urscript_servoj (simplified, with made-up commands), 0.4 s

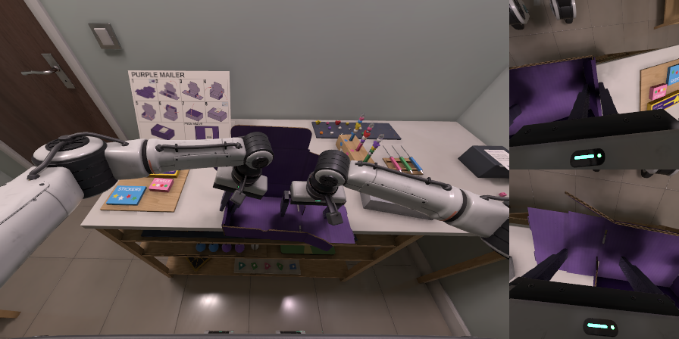R joints 57 40 -75 110 57 -88 69, 435 -159 796, 15 -1 -99, 4 100 0, 127. L joints 76 11 -94 87 71 -102 73, 437 84 828, 2 34 -94, 6 94 34, 23. Torso joints 360. Base. Head 0 48. Camera 144 1 1328, 67 0 -74, 0 -100 0
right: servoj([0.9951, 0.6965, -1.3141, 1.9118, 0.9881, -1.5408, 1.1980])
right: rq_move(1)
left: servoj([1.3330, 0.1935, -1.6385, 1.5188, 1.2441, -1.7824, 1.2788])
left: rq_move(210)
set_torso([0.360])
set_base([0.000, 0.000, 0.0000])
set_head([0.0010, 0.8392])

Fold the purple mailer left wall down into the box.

right: servoj([0.9747, 0.6933, -1.3312, 1.8867, 0.9735, -1.5081, 1.1782])
right: rq_move(0)
left: servoj([1.3158, 0.1818, -1.6558, 1.4928, 1.2297, -1.7671, 1.2813])
left: rq_move(220)
set_torso([0.358])
set_head([-0.0011, 0.8381])
